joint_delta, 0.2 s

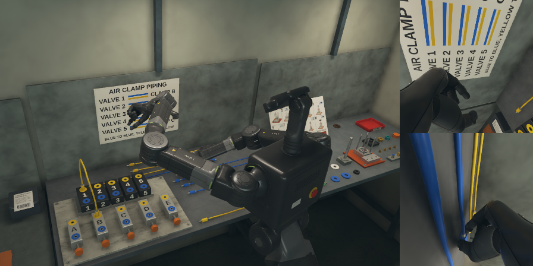R joints 74 -2 -110 52 34 -102 59, 555 -143 11, -19 -81 -56, 97 -24 2, 0, tips 15 35 124, 16 58 126, 6 44 67, -10 40 59, -21 40 54. L joints 105 33 -93 79 47 -82 17, 649 283 325, 17 69 -71, -97 24 0, 13, tips 15 -27 124, 15 -66 125, 6 -43 74, -10 -40 66, -21 -39 60. Torso joints 333. Base. Camera -560 921 1110, 65 -56 -52, -63 -77 5

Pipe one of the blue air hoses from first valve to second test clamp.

R500503501507502499501499t504532485i507466482m500500498r500501499l500500499 L500498500499500500500499t501501500i500500500m500500500r500500500l500500500 B500500500
